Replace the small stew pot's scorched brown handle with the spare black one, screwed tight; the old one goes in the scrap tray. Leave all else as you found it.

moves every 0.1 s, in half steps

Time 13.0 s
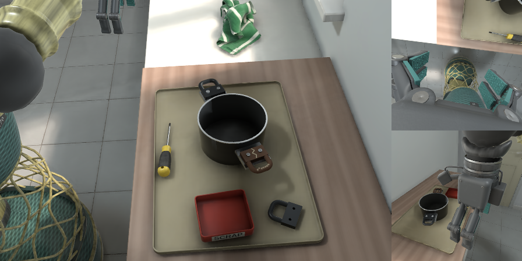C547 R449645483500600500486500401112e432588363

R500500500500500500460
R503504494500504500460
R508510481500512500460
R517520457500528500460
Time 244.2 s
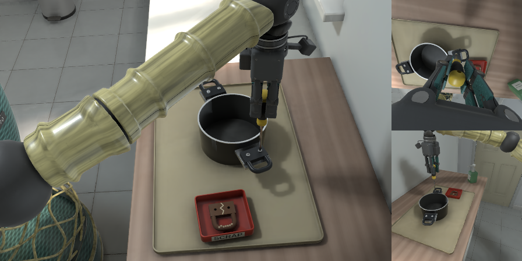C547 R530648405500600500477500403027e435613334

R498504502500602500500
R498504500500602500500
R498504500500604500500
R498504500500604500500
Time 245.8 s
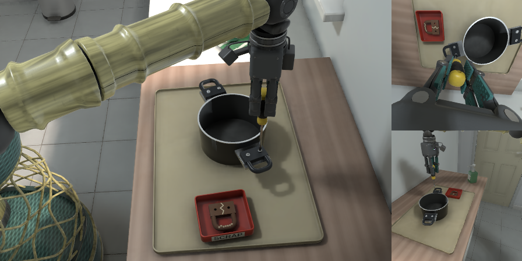C547 R530648406500600500525500597027e427592343

R502504502500608500500
R502504500500608500500
R504504499500608500500
R504504497500610500500
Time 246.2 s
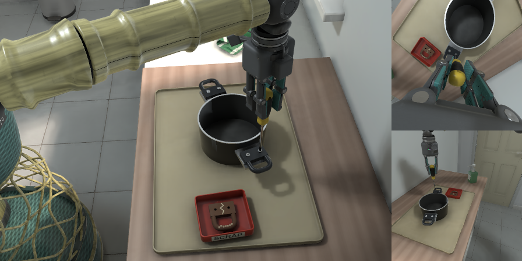C547 R530648406500600500588500548027e425586348

R502500498500598500500
R500492498500570500500
R500488500498516500500
R498490502498446500500
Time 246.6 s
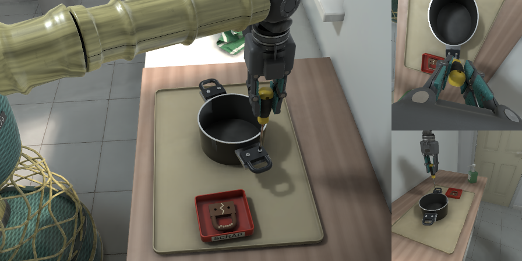C547 R530646406500600500598500519027e423582352

R499496504498402500500
R498500502500392500500
R496498503500392502500
R496500503500392502500
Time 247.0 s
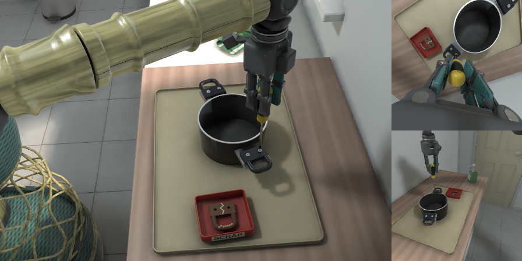C547 R530646407500600500554500584027e426588347

R498500500500392500500
R498500498500392500500
R496498501500392500500
R496500501500394500500
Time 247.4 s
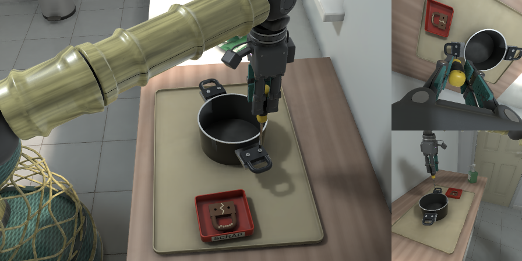C547 R529646406500600500476500597027e428594342

R498500498498394502500
R500500498498394502500
R500500500500394500500
R498500500500396500500
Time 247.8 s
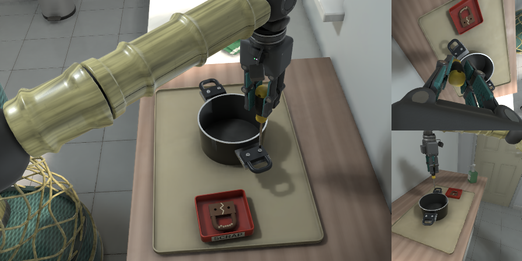C547 R529647406500600500413500550027e430600338

R497498496500398500500
R500500498500398502500
R502500498498396502500
R502500500498398500500
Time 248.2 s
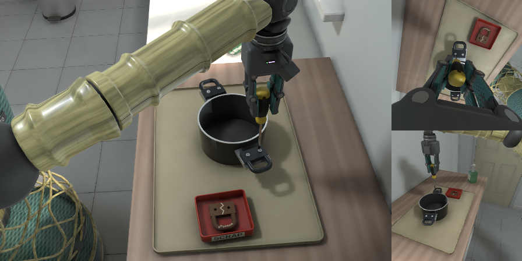C547 R529647405500600500403500475027e432606336

R502498500500398500500
R502498500500398500500
R502500500500396500500
R502500500498396500500
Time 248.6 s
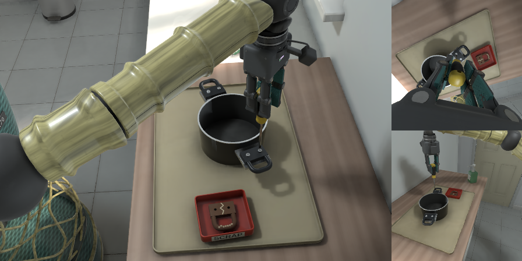C547 R530646405500600500449500414027e434610335

R502500500498398500500
R502500502498398500500
R502500502500400502500
R500498502500432502500
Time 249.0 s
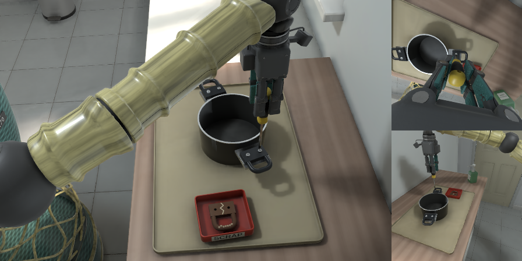C547 R530647405500600500519500402027e436614335

R500500502500472500500
hold
hold
hold
R500506500500510500500
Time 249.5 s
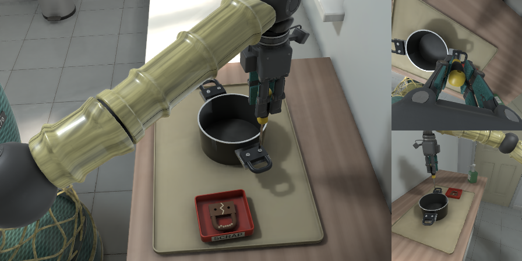C547 R530647405500600500525500403027e436615335

R500512500500524500500
R500510500500554500500e492482499
R498504500500586500500e488472502
R496504501500600500500
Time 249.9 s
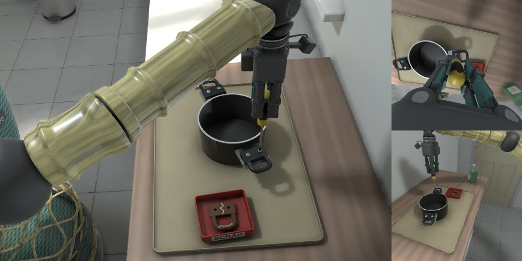C547 R530648405500600500485500401027e435612335

R498504500500602500500
R498504500500604500500
R498504500500602500500
R498504500500602500500
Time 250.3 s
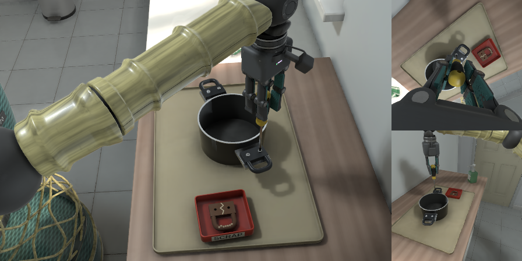C547 R530648405501600500420501440027e432607335

R498504500500604500500
R498504502500602500500
R498504502498588502500
R498504502498570502500
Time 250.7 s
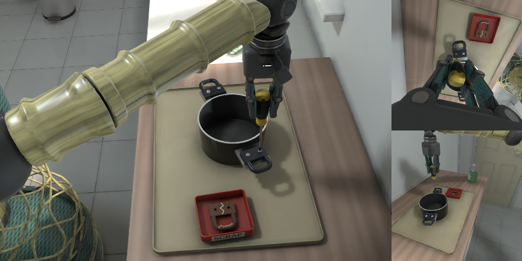C547 R529648405501600500400501509027e431602337

R498504502498560502500
R498504502500558502500
R498504502500558502500
R498504502500558502500
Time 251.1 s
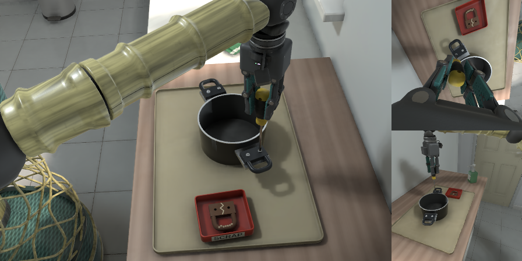C547 R529648406501600500414501552027e429599338

R498504502500556502500
R500504502500556502500
R500504502500558502500
R500504502500558502500
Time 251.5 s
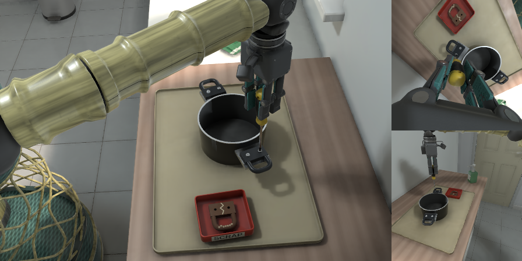C547 R529648406501600500444500583027e428596340

R498502502500558502500
R499502504500558502500
R501502504500558502500
R501502504500558500500
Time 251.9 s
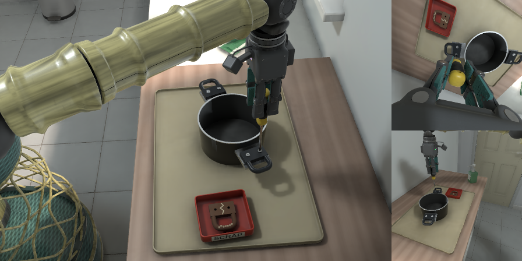C547 R529648406500600500485500599027e427592342

R500502502500558500500
R500502502500556500500
R502502502500556502500
R502502502500558500500
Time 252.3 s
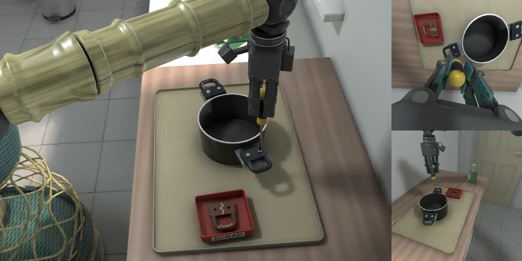C547 R530648406500600500528500596027e426589345

R502502500500558500500
R500502500502558500500
R502502500500558500500
R502502502500558500500
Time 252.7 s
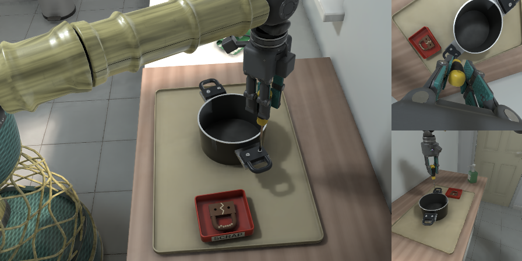C547 R530648406500600500567500574027e425586348

R502502502500558500500e493480521
R500502500500556500500
R502502500500556498500
R500500500500498500500
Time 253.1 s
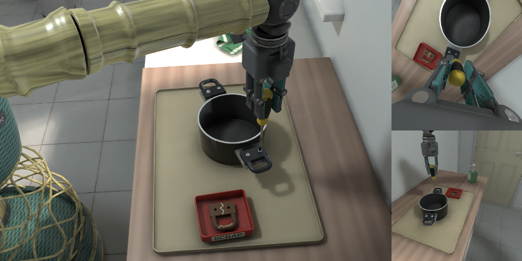C547 R530648406500600501592500540027e423582352

hold
hold
hold
hold
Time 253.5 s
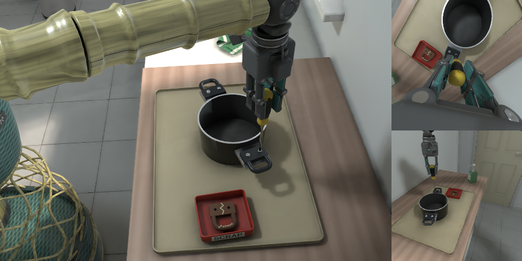C547 R530648406500600501587500550027e423583351

R500502502498514500500
R502502502498530500500
R500504502498534500500
R500504500500530500500
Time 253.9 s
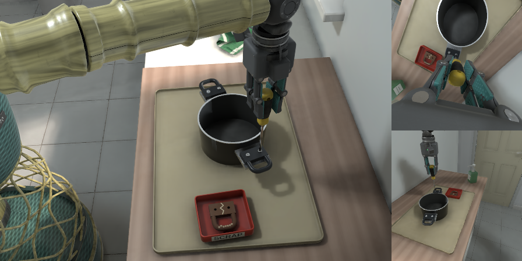C547 R530648407500600500594500535027e423581353

R500504500500520500500
hold
hold
hold
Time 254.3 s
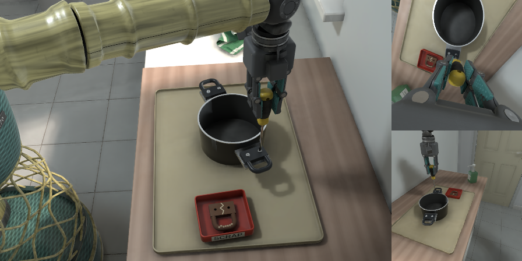C547 R530648407500600500596500527027e423581354

R500504500500494500500
R500502500500486500500
R500494500500486500500
R500486500500490500500
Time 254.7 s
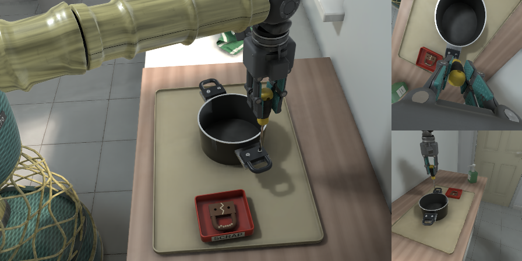C547 R530648407500600500594500534027e423581353

R500474500500494500500
R496466503500494500500
R491464507498484498500
R481466511496470497500
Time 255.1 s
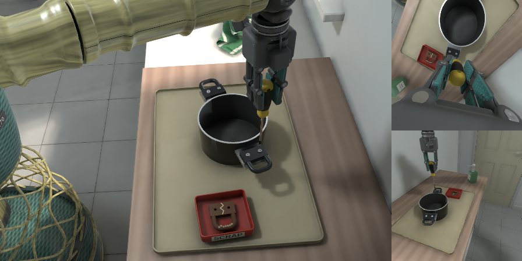C547 R530642407500600499591500541027e422580353

R466480517493450495500
R455496524491430495500
R449506527491420493500
R447504529493418491500
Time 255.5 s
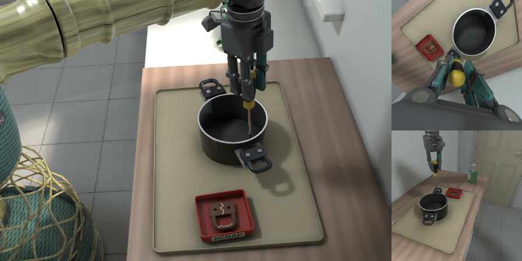C547 R521640412507600494562500578027e417577348

R445504529494416489500
R447504529496416488500
R448504531498416488500
R448504531500416488500
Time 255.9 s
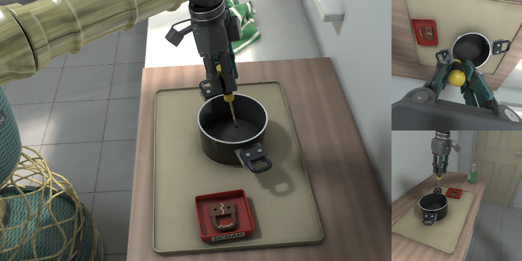C547 R509641418519598499503500600027e411577336

R446504531502416488500
R447506529505416489500
R447506529507416491500
R446506531509414491500
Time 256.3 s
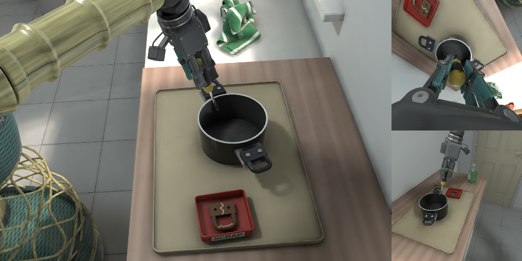C547 R497642424524596516443501582027e408586322

R446508531511414492500
R446512531511416494500
R447530529512420498500
R453550526512428498500
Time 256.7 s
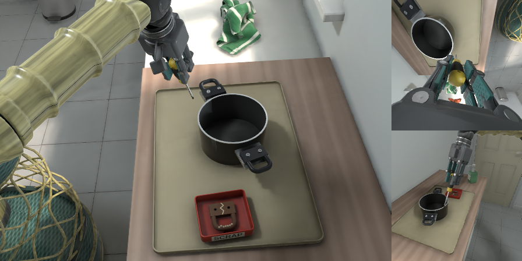C547 R485645431513593535405501532027e411600311

R466572521510446501500
R477584513506466501505
R489588508504484501500
R496578503
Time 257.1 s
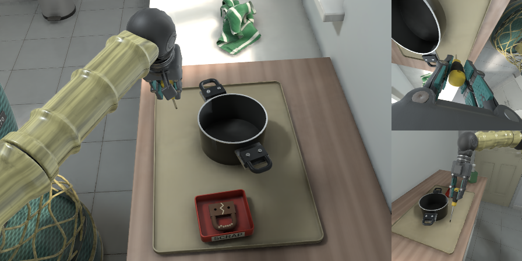C547 R480662434502591542400500504027e416613307

R500556500
R500534498498500500500
R498522488494500501500
R499520474490500501500
